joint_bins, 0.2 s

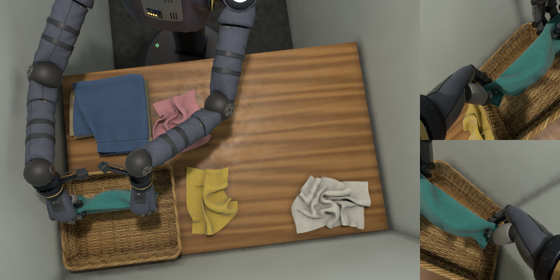R joints 74 19 -45 55 49 -70 4, 763 -174 176, 7 2 -100, 95 31 7, 2, tips 20 44 122, 23 62 126, 5 59 126, -13 52 121, -27 53 109. L joints 68 1 -43 66 17 -88 40, 711 22 177, 7 0 -100, -100 -5 -7, 5, tips 22 -42 123, 22 -65 127, 4 -60 126, -13 -54 122, -28 -54 109. Torso joints 640. Base. Camera 579 216 1169, -9 -1 -100, -15 99 0

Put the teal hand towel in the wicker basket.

128 128 128 128 128 128 128 0 128 128 128 128 128 128 128 128 128 128 128 128 128 128 128 128 128 128 128 128 128 128 0 128 128 128 128 128 128 128 128 128 128 128 128 128 128 128 128 128 128 128
